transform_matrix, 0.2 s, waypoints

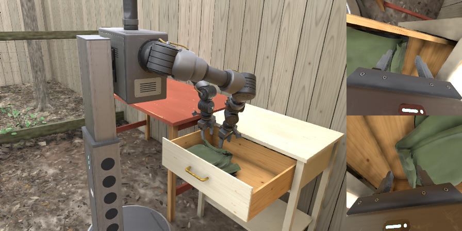R 573 -78 728, 16 31 -94, -96 -18 -22, 62. L 547 54 728, 20 9 -97, 96 18 22, 62. Base. Camera -385 -1113 1422, 47 80 -36, 87 -50 3
right matrix: 0.237 -0.959 0.158 0.573 -0.935 -0.180 0.306 -0.078 -0.265 -0.220 -0.939 0.728; gripper: 0.062
left matrix: -0.191 0.960 0.203 0.547 0.980 0.176 0.092 0.054 0.053 0.217 -0.975 0.728; gripper: 0.062
base: 0.000 0.000 0.000

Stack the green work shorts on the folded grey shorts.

right matrix: 0.236 -0.958 0.162 0.577 -0.935 -0.179 0.306 -0.078 -0.264 -0.224 -0.938 0.699
left matrix: -0.191 0.959 0.207 0.551 0.980 0.176 0.090 0.054 0.050 0.221 -0.974 0.699
